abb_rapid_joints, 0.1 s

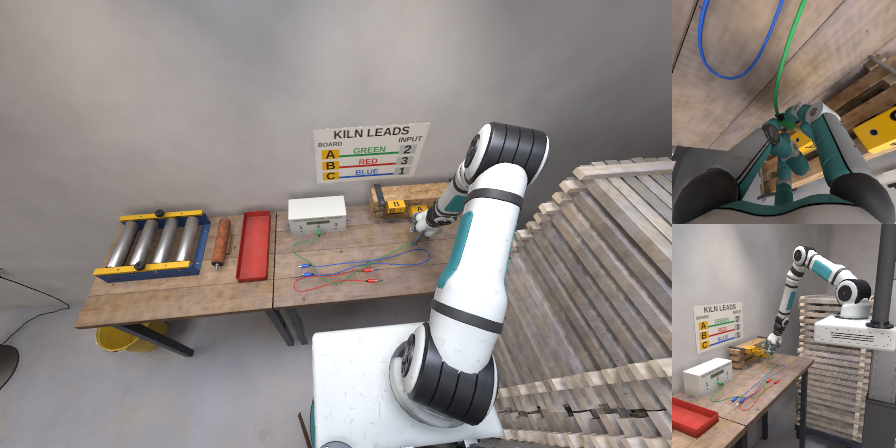R joints 26 53 105 -101 -7 87, 601 -225 93, 37 -5 -93, 91 -17 37, 43, tips 0 28 100, 13 -2 145, 18 25 147, -18 24 146, -13 -3 145. Torso joints 857. Base. Camera 16 178 975, 59 -6 -81, -10 -100 0
MoveAbsJ [25.5,52.9,104.7,-101.4,-6.8,87.4], vmax, fine, tool0;
g_MoveTo 43.1;
Set_thumb [0.0,28.0,100.0];
Set_index [12.7,-2.4,145.3];
Set_middle [17.8,24.8,146.5];
Set_ring [-17.7,24.5,146.4];
Set_little [-12.6,-2.6,144.8];
Set_torso [857.2];
Set_base [0.0,0.0,0.0];

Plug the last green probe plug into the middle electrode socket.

MoveAbsJ [28.4,54.3,102.1,-104.1,-11.1,79.6], vmax, fine, tool0;
g_MoveTo 42.9;
Set_thumb [0.0,27.5,99.1];
Set_index [0.4,-1.4,138.7];
Set_middle [17.5,24.5,146.5];
Set_ring [-17.7,24.6,146.3];
Set_little [-0.8,-1.7,138.4];
